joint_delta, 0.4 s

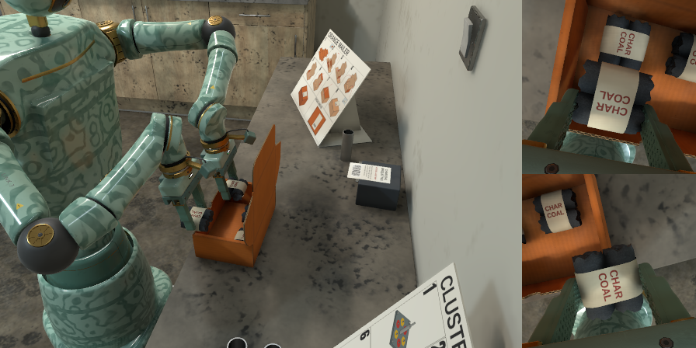R joints 73 33 -67 117 108 -130 120, 470 -123 136, 21 1 -98, 1 -100 0, 57. L joints 107 16 -113 101 103 -81 113, 492 43 97, 20 2 -98, 3 -100 -1, 59. Torso joints 273. Base. Camera 813 -772 758, -23 78 -58, 96 27 -2

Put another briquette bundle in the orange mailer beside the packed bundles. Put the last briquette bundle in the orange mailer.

R476467530436465497449491 L405471475429399553486488
